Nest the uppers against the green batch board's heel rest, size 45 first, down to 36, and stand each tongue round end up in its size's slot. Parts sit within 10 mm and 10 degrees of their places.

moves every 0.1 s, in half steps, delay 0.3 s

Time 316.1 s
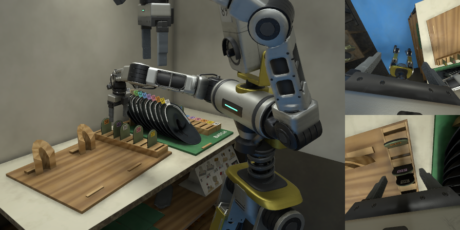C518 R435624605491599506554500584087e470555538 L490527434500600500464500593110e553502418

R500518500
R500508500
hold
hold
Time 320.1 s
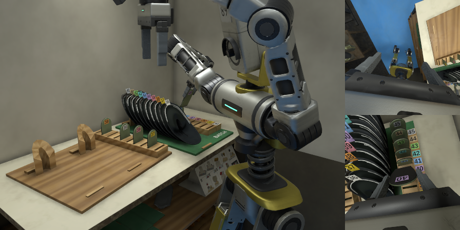C518 R525609660460586532563500578071e505534591 L490527435500600500464500593110e553502418

R500526500
R500512500
hold
hold
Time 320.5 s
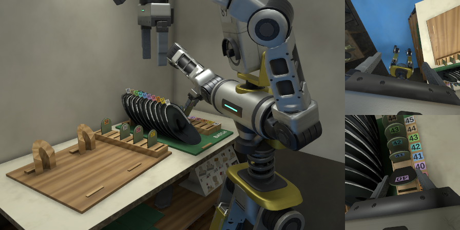C518 R527624661460586533563500577071e507542596 L490527435500600500464500593110e553502418

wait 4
R500502500
R501506498
R501510498
R505510498499500502500
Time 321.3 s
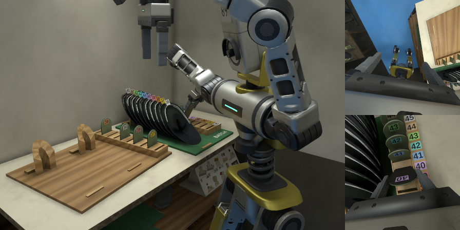C518 R527626661460586533563500577071e507543596 L490527435500600500464500593110e553502418

R506508496
R502506496499500497500
R498504499496500494500
R494500504491500490500
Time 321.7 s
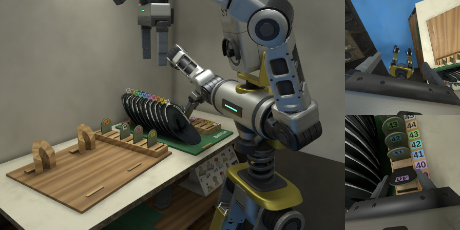C518 R528628661460586532563500577071e507543597 L490527435500600500464500593110e553502418

R495500507490500489500
R496500505491500490500
R494502504493500491500
R493502506491500490500
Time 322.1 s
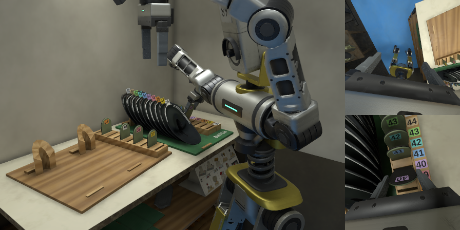C518 R527628661464589529563500578071e507544597 L490527434500600500464500593110e553502418

R495502507491500490500
R496502505493500491500
R496502505493500491500
R496504505493500491500
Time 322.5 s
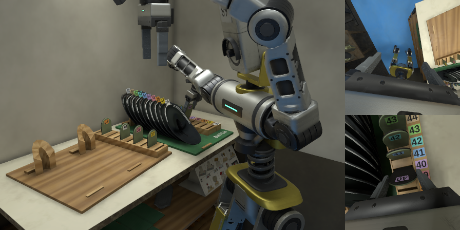C518 R525628662471593523563500578071e505544596 L490527434500600500464500593110e553502418

R493506506491500490500
R493506506491500490500
R494506504493500491500
R495508502494500493500
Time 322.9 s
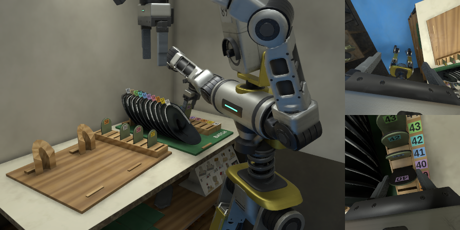C518 R524629663478596518563500577071e504546596 L490527434500600500464500593110e553502418

R494508504494500493500
R496508505494500493500
R498510504495500496500
R497510501497500497500
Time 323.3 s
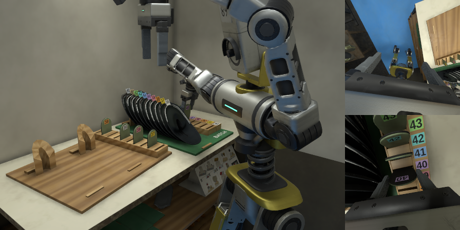C518 R523630664484598513563500577071e504548597 L490527434500600500464500593110e553502418

R496510500498500495500
R497510503496500494500
R498510506495500496500
R497510503497500497500
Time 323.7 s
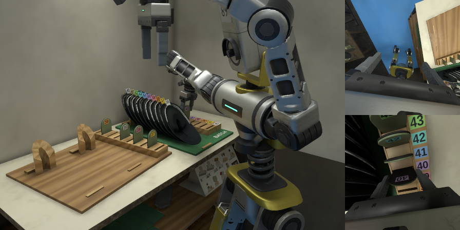C518 R522632665488599510563500577071e504550597 L490527435500600500464500593110e553502418

R497508503497500497500
hold
hold
hold
